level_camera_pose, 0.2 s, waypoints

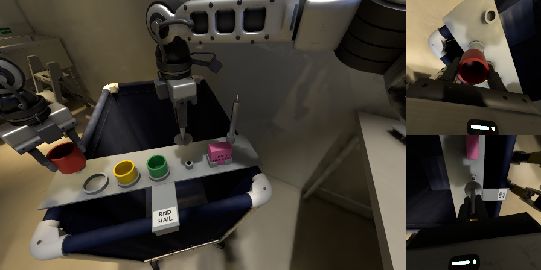R -56 250 334, 0 100 0, 42 0 -91, 13. L -338 307 261, 0 100 0, 50 0 86, 59. Base. Head 0 42. Camera 485, 0 67 74, 100 0 0
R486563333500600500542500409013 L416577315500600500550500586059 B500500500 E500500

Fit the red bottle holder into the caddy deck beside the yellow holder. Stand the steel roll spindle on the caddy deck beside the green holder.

R488572334501600500544499410001 L417587316500600500550500586049
